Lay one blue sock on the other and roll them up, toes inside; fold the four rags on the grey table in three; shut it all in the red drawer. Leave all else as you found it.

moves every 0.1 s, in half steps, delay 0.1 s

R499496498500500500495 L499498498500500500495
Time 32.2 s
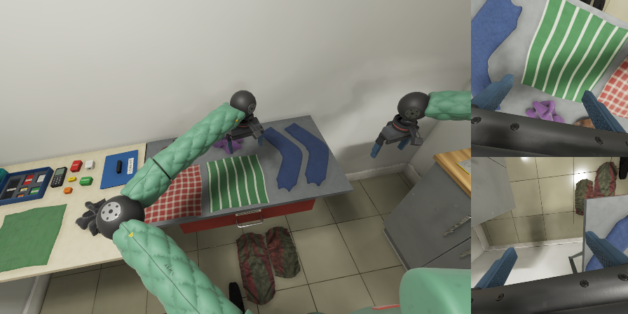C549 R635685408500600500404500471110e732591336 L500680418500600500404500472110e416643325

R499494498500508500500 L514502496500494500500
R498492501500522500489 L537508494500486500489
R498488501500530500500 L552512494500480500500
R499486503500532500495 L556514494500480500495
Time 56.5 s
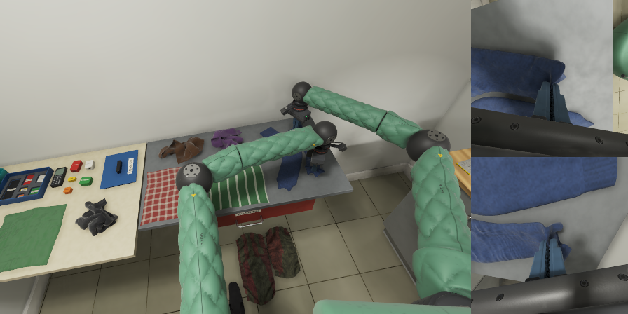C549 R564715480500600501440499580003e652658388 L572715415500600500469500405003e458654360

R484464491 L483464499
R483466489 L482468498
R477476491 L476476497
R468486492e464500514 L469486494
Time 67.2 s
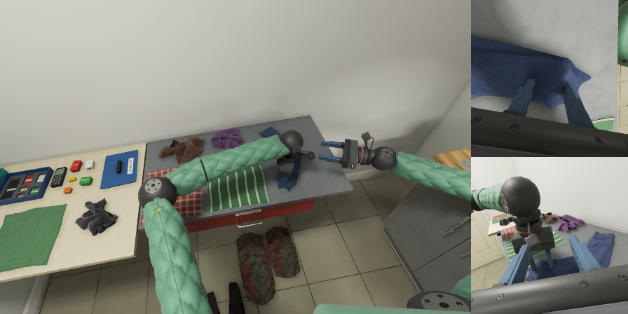C549 R573682412405505531531497595063e725674319 L542720409500600500468500405047e430659351

R497494485501502504500e498538494
R500498486500502507500e500538493
R503498486500502507500e501540490
R506494487499504506500e499538488 L499498498
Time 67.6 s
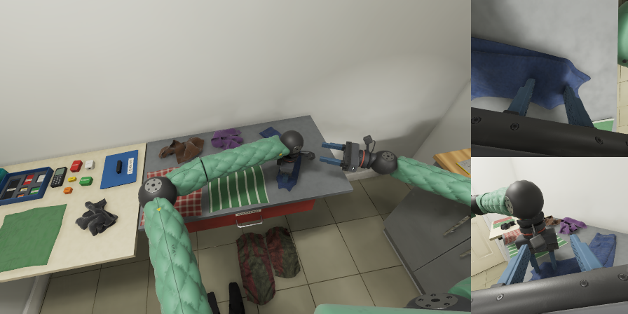C549 R573681410405502533532499595065e725679316 L542720409500600500468500405047e430658351

R504496492
hold
hold
hold
L499498498
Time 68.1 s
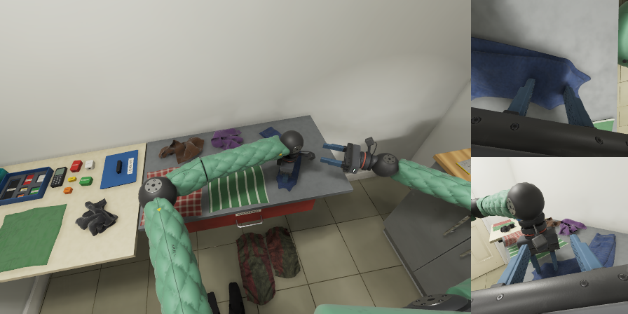C549 R573681409406500534534500594065e726682314 L542720409500600500468500405047e430659351

L499500498
L499502498
L499504498
hold
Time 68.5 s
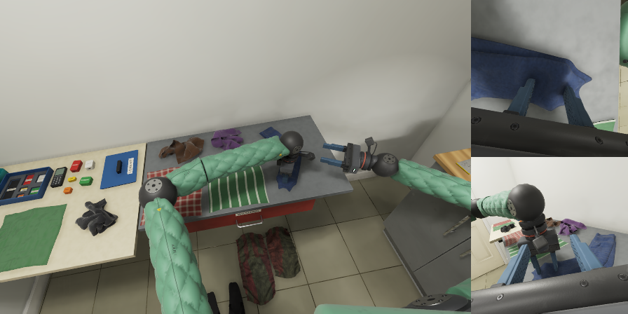C549 R573681409406500534534500594065e726682314 L542721409500600500468500405047e430659351

L498502497
L498502497
L499504498
L499502498
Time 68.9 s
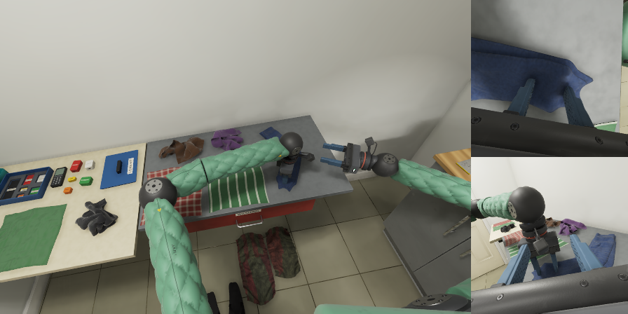C549 R573681409406500534534500594065e726682314 L542722409500600500468500405047e430660351

L499502498
hold
L499502498500500500492
hold
hold
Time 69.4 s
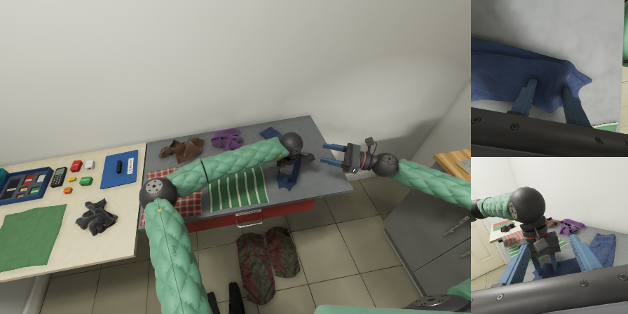C549 R573681409406500534534500594065e726682314 L542722409500600500468500405039e430660351

hold
L499502496500500500493
hold
L499502498500500500493
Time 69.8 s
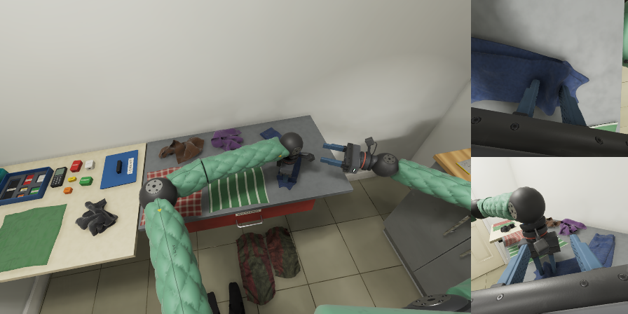C549 R573681409406500534534500594065e726682314 L542722409500600500468500405033e430660351

hold
L498502497500500500493
hold
L499502498500500500493
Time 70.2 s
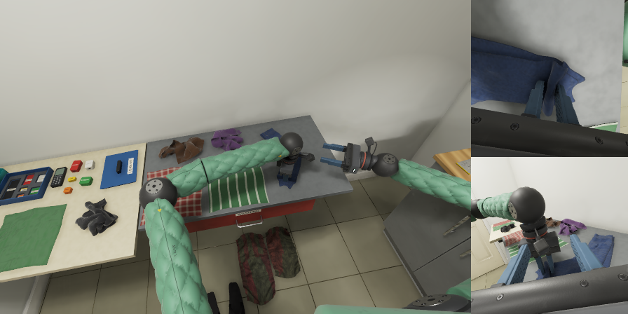C549 R573681409406500534534500594065e726682314 L542722409500600500468500405019e430660351

hold
L499502496500500500495
hold
hold
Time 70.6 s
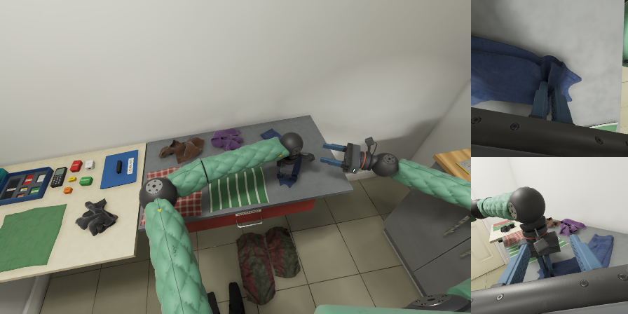C549 R573681409406500534534500594065e726682314 L542722409500600500468500405008e430660351

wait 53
L500486500499502498500
L499468503
L501456504500502500500
L502452503
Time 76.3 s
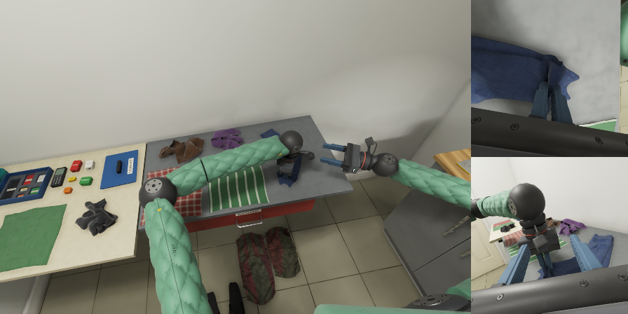C549 R573681409406500534534500594065e726682314 L542719410501600500468500405008e430659351

R499496496 L502452503500502500500
L501456504
L499474503
hold
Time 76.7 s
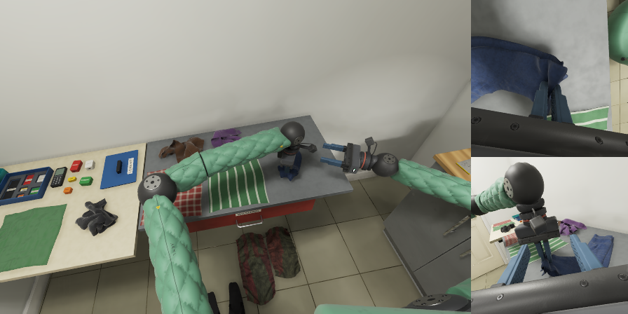C549 R573681409406500534534500594065e726682314 L543710411500600500466500406008e431654352

L499498498
hold
hold
L501478502
L502462506
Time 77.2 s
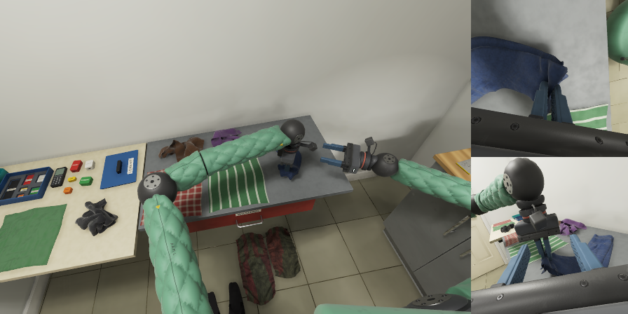C549 R573681409406500534534500594065e726682314 L543709411500600500466500406008e431653352

L503454508
L503454508
L503454508500500500500
L502456506
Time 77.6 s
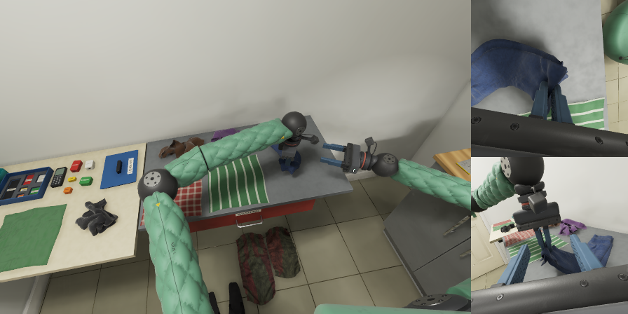C549 R573681409406500534534500594065e726682314 L544701413500600500466500406008e433649352

L501456509
L501456509
L503456508
L502456506
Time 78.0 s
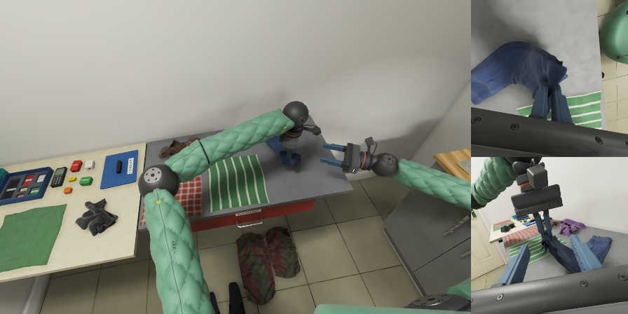C549 R573681409406500534534500594065e726682314 L544691416500600500466500406008e435644352

L503454508
L503454508
L503456508
L502460506
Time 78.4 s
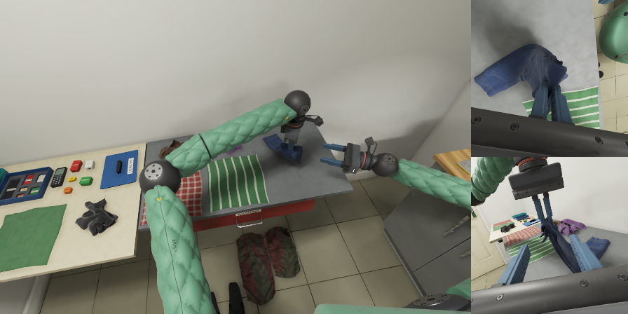C549 R573681409406500534534500594065e726682314 L545682418500600500466500406008e437640352

L501472504
hold
hold
L498498497
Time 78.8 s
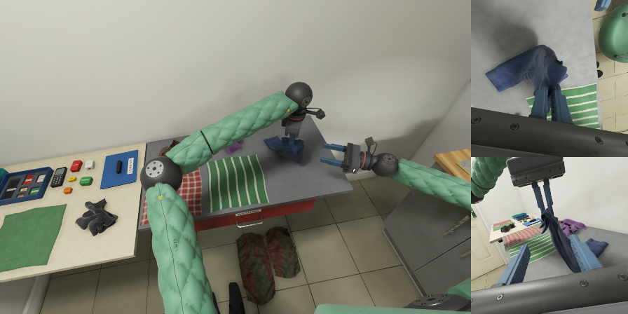C549 R573681409406500534534500594065e726682314 L546677419500600500466500406008e439637352

hold
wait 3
R483496504
R466496511e478540536
R458496513
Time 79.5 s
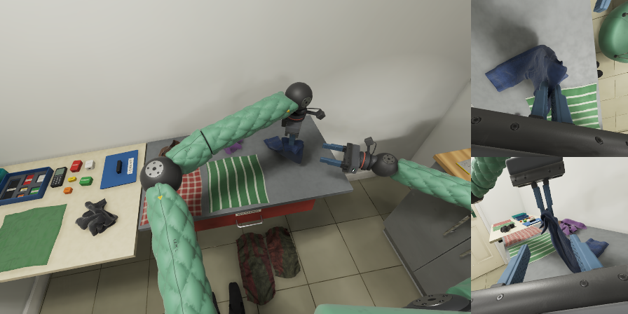C549 R572681409406500534534500594065e725683316 L546677419500600500466500406008e439637352

R458496513
R458494513e469530547
R457496512500498500500
R457496512
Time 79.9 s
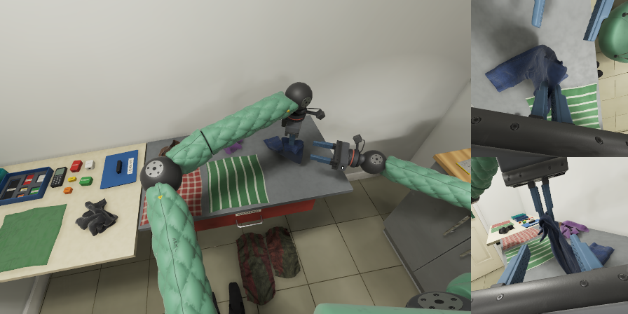C549 R563681413406500534534500594065e720688325 L546677419500600500466500406008e439637352

R458494513500500500497
R454496514
R454496514502500499494
R453494512
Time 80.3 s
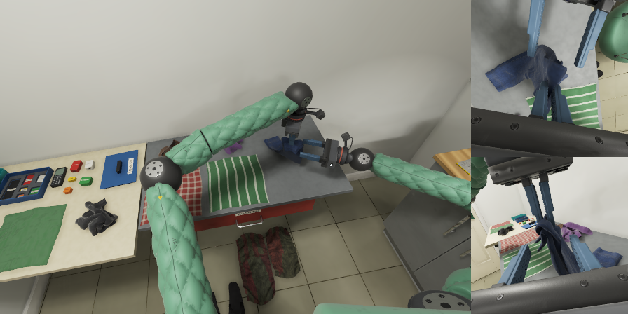C549 R554681416406500533533500594062e714689335 L546677419500600500466500406008e439637352

R453496512500500500500
R453496512
R453496512
R468494507
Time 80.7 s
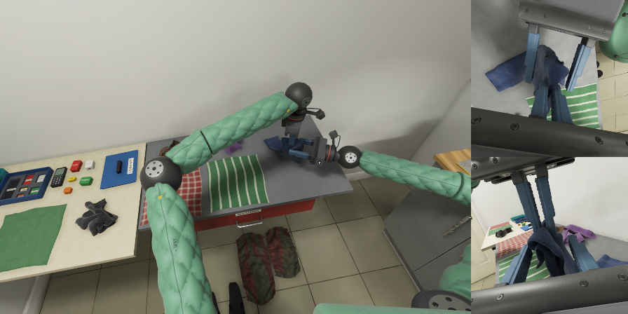C549 R544681420406500533533500594059e708685345 L546677419500600500466500406008e439637352

R487494499500500500497
hold
hold
hold
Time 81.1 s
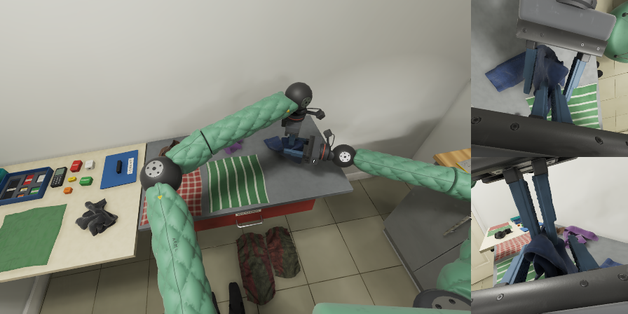C549 R541681421406499533533500594059e705683348 L546677419500600500466500406008e439637352

hold
hold
R495496496
hold
hold
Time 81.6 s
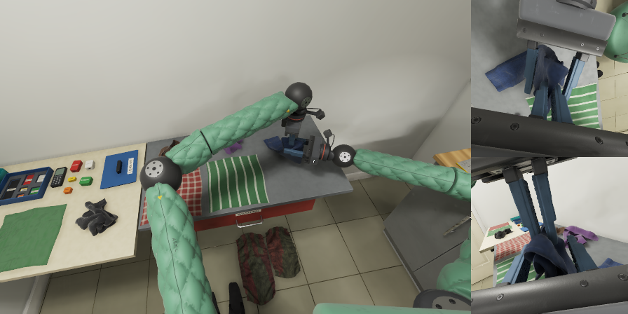C549 R540681421406499533533500594056e705683348 L546677419500600500466500406008e439637352

hold
hold
hold
R495496496
hold
hold
R497494495
R497494495500500500487
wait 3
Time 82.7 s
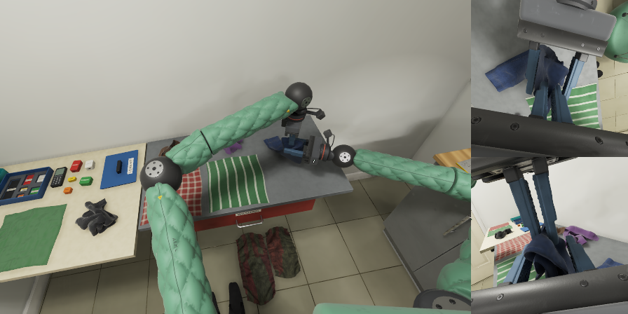C549 R540681421406499533533500594043e705683348 L546677419500600500466500406008e439637352

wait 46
R495496496502500499490
R495496496502500499490
R495494496500500500490
hold
R498496497500500500495
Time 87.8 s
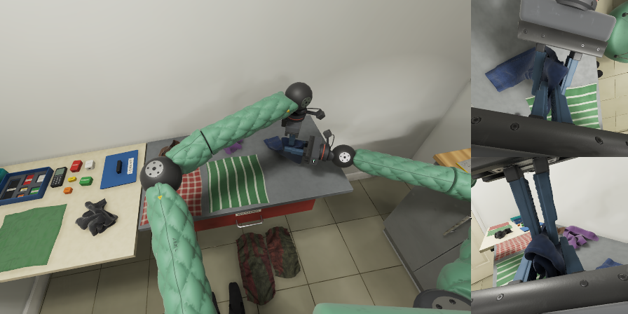C549 R540681421406499533533500594033e705683348 L546677419500600500466500406008e439637352

R498496497
hold
R495494496500502500490
R495494496500502500490
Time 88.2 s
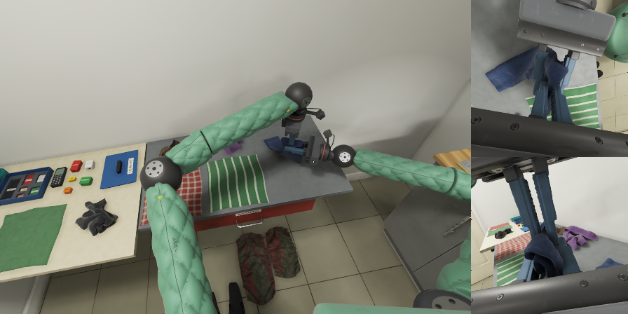C549 R540681421406499533533500594028e705683348 L546677419500600500466500406008e439637352

R495494496502500499496
hold
hold
hold
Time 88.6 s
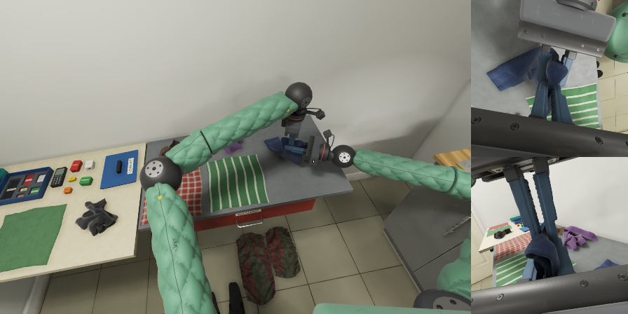C549 R540681421406499533533499594015e705682348 L546677419500600500466500406008e439637352

R497494495499500498493
R497494495499500498493
R495494496500500500500
hold
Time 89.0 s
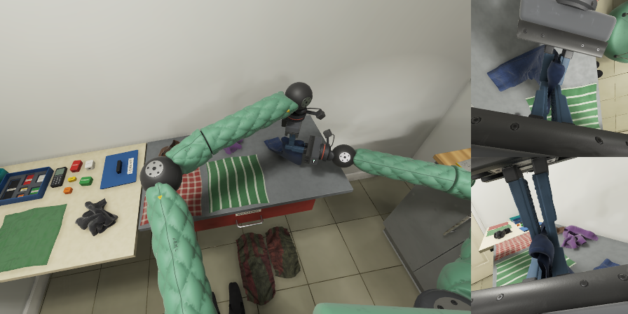C549 R540681421406500533533500594008e705680348 L546677419500600500466500406008e439637352

hold
hold
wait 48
L499496498500500500507
L498496497500500500522
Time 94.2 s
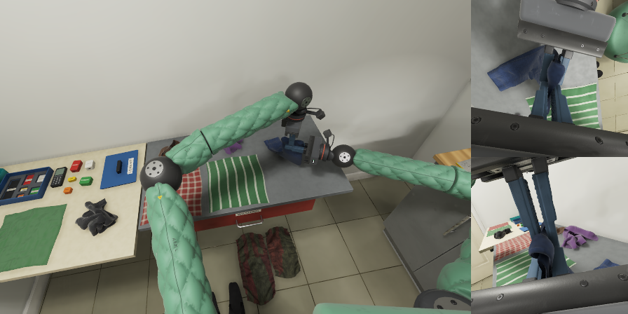C549 R540681421406500533533500594008e705681348 L546677419500600500466500406008e439637352

L499494496
R497496495 L499490496500500500514
L499474498
L499458498500500500510
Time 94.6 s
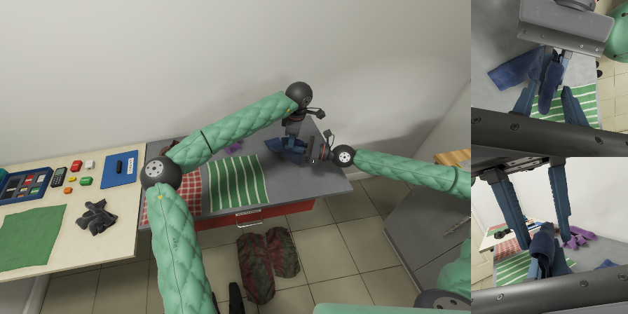C549 R540681421406500533533500594008e705681348 L546676419500600500466500406040e439637352

L499450496
L498450497500500500508
L491452501
L481458503500500500508
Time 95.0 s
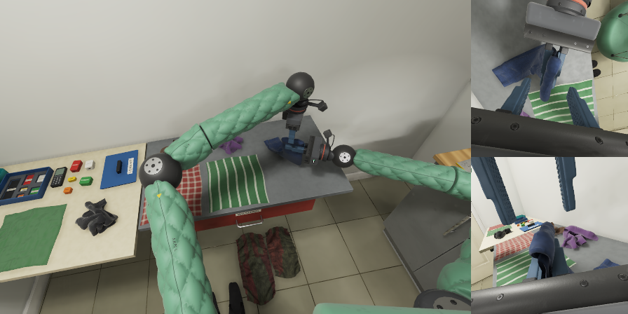C549 R540681421406500533533500594008e705681348 L546667419500600499466499406058e440632352

L477460506
L477460506500500500509
L477458506
L479462504
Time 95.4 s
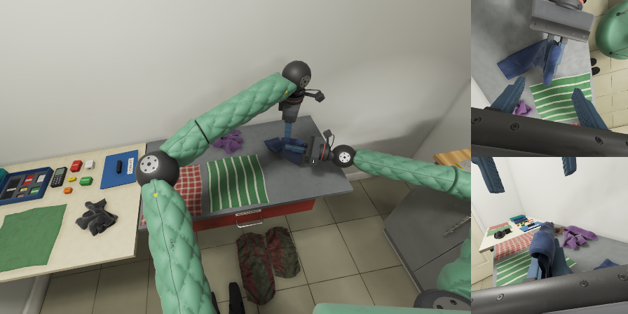C549 R540681421406500533533500594008e705681348 L541658421500600499466499406075e439628350

L487476502
L493490497
L498496497
hold
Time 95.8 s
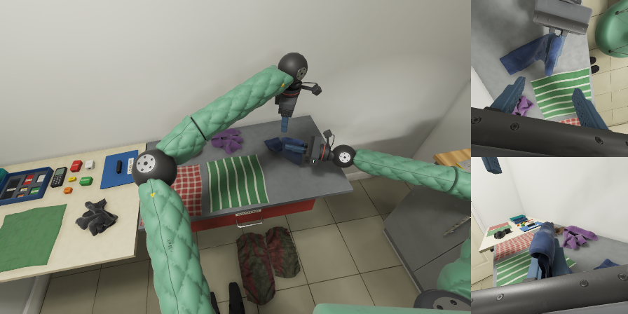C549 R540681421406500533533500594008e705681348 L539653422500600499466499406075e438626349

hold
R495494496502500499500
R493494497506500498500
R493496500515502497500
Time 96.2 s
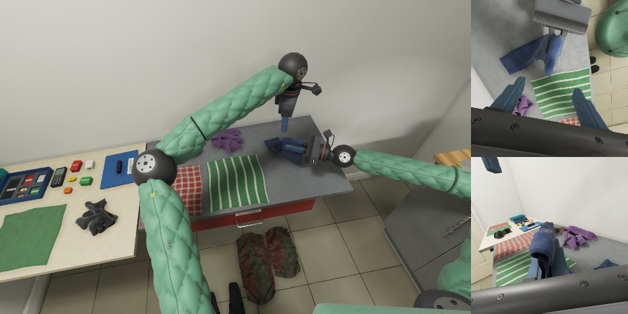C549 R540681421406500533533499594008e705681348 L539653422500600499466499406075e438626349

R491496501524504493500
R491494501535504491500
R490492499545504489500
R490494499555504485500
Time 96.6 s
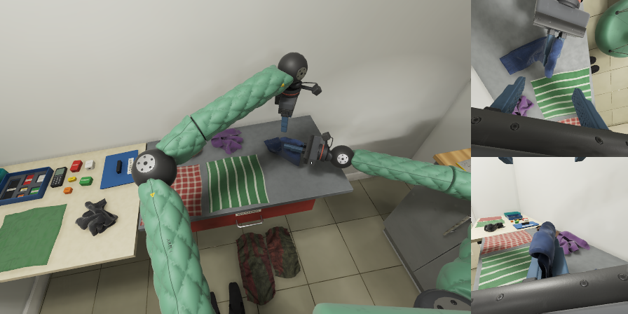C549 R539681422406497535535477591008e705681349 L539653422500600499466499406075e438626349

R489490498564504481500
R489492495566504480500
R490492492560504482500
R491494494552504484500e490518507
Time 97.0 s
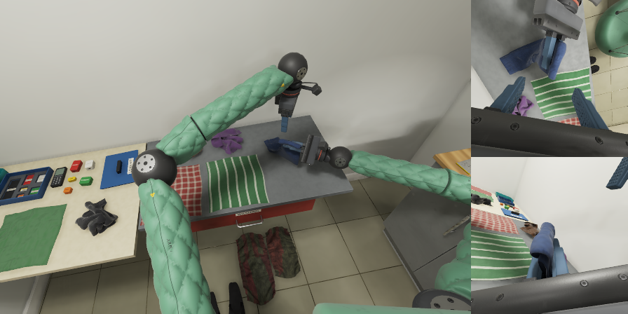C549 R538681423407493535531434568008e703687350 L539653422500600499466499406075e439626349

R491494494549504484500e492494510 Le509500503
R489496491546504486500e496478512
R492494491538504489500e494468513
R493494493531502489500e493466514
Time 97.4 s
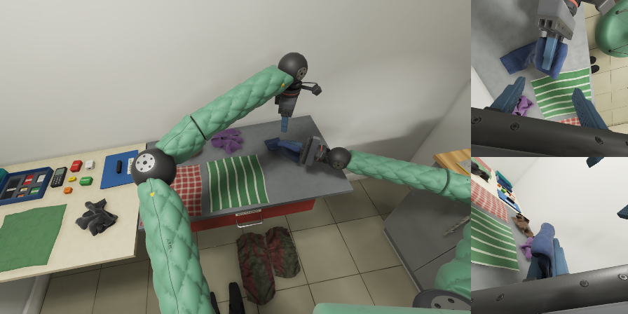C549 R538681423407490535524411540008e703686350 L539653422500600499466499406075e438625349

R495496496528502488500e494466513
R497496495542504484500e495476511
R497494495567506477500
R494496494579506471500
